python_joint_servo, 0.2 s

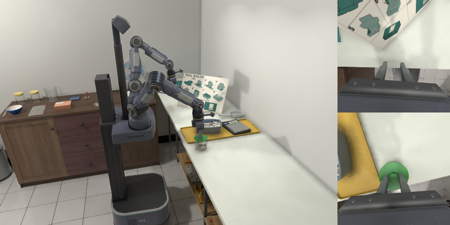R joints 51 30 38 107 -51 48 23, 435 -368 94, 10 -2 -99, -12 -99 0, 28. L joints -8 7 -14 120 -25 44 9, 389 278 182, 17 0 -99, 0 -100 0, 36. Torso joints 579. Base. Camera 47 -1743 935, 12 90 -43, 99 -16 -4
right.servo_j([0.884, 0.518, 0.663, 1.861, -0.895, 0.837, 0.396])
right.gripper.move(0.028)
left.servo_j([-0.133, 0.119, -0.244, 2.090, -0.433, 0.764, 0.150])
left.gripper.move(0.036)
torso.move(0.579)
base.move(0.000, 0.000, 0.000)

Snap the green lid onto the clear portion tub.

right.servo_j([0.870, 0.555, 0.630, 1.863, -0.935, 0.805, 0.422])
right.gripper.move(0.025)
